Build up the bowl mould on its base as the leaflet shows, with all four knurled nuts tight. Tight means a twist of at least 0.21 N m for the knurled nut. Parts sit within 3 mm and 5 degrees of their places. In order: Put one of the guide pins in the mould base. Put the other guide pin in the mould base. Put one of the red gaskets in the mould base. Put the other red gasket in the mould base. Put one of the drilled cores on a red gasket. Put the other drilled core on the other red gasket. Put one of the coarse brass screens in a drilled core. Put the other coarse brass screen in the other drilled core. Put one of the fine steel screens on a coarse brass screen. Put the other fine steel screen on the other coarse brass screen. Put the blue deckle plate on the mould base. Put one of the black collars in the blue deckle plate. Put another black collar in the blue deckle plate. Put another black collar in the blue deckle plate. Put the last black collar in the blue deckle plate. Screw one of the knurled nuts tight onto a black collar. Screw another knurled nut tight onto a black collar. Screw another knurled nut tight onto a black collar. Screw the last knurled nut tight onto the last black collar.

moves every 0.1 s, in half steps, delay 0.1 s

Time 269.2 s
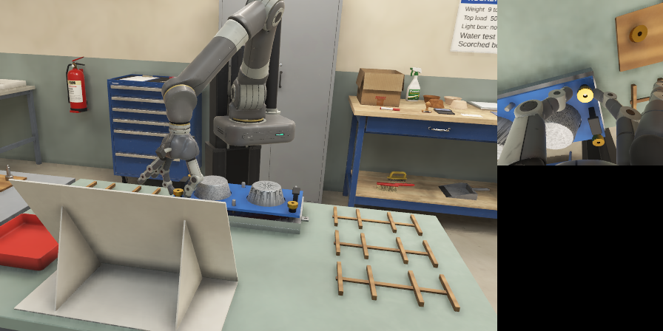C519 R459612529500600500412500547036t500474676i530625657m500533680r470625657e517482580

R485500533m500488497
R444500535m500492498
R450502510m500500501
R476502477m500503501
R485500460
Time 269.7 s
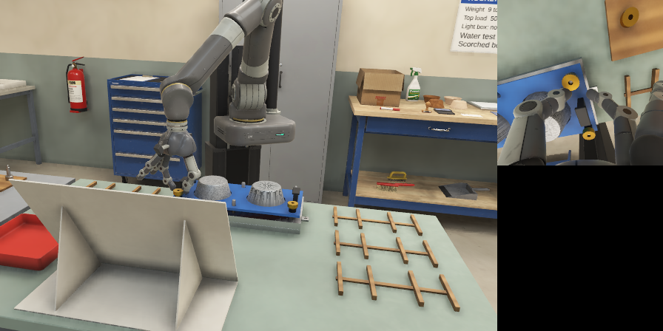C519 R454613536501600500412501547027t500472676i530625657m500522677r470625656e514480582

R474500455t500504499
R464500466t500507498
R470498474t500510497
R511498469t500511497
R554500466t500510498
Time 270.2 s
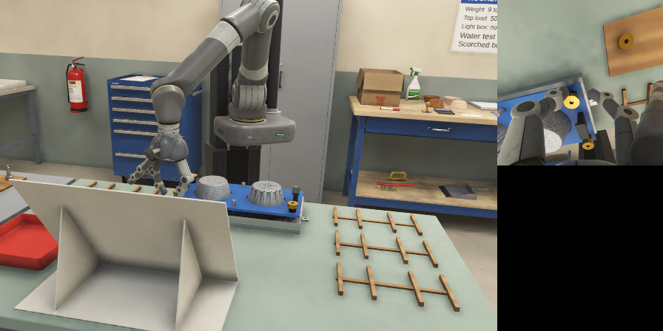C519 R450612527500600500412500547033t500468677i530625657m500525678r470625656e511485576

R553502490t500502500
R525500522t500498501
R513500539
R521502541m500495499
R533500534m500492498
